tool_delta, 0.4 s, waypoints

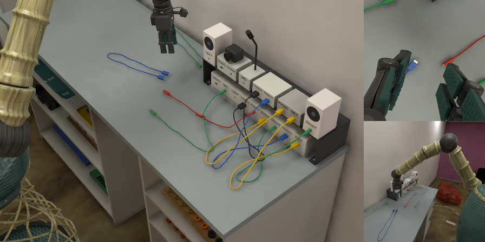R -102 1170 1668, 6 100 -1, -15 0 -99, 46. Base. Camera 2202, -3 68 73, 100 4 0

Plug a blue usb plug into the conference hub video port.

R434450557499498539500 B500500500
